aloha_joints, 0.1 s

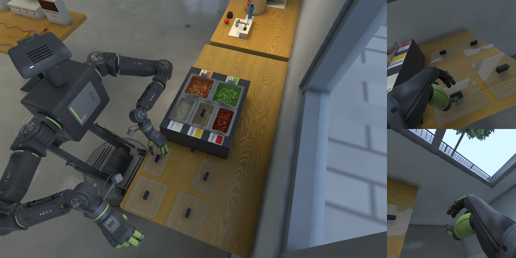R joints 100 70 -83 102 57 -72 61, 564 -399 252, 27 1 -96, 88 -40 24, 25, tips 15 27 124, 24 66 125, 7 67 125, -10 40 66, -21 39 60. L joints 79 27 -94 119 36 -74 110, 437 -33 57, 1 -37 -93, -100 -3 0, 30, tips 15 -24 125, 23 -70 126, 6 -69 125, -10 -40 66, -21 -39 60. Torso joints 314. Base. Camera 789 -432 1065, -19 50 -84, 94 35 -1
[1.374, 0.467, -1.649, 2.085, 0.621, -1.284, 1.915, 0.32, 0.015, -0.024, 0.125, 0.023, -0.070, 0.126, 0.006, -0.069, 0.125, -0.010, -0.040, 0.066, -0.021, -0.039, 0.060, 1.742, 1.217, -1.453, 1.785, 0.992, -1.254, 1.064, 0.26, 0.015, 0.027, 0.124, 0.024, 0.066, 0.125, 0.007, 0.067, 0.125, -0.010, 0.040, 0.066, -0.021, 0.039, 0.060, 0.314, 0.000, 0.000, 0.000]

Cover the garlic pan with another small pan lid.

[1.366, 0.468, -1.653, 2.082, 0.610, -1.279, 1.916, 0.32, 0.016, -0.024, 0.124, 0.023, -0.070, 0.126, 0.006, -0.070, 0.125, -0.010, -0.040, 0.066, -0.021, -0.039, 0.060, 1.742, 1.217, -1.453, 1.785, 0.992, -1.254, 1.064, 0.26, 0.015, 0.027, 0.124, 0.024, 0.067, 0.125, 0.006, 0.066, 0.125, -0.010, 0.040, 0.066, -0.021, 0.039, 0.059, 0.314, 0.000, 0.000, 0.000]
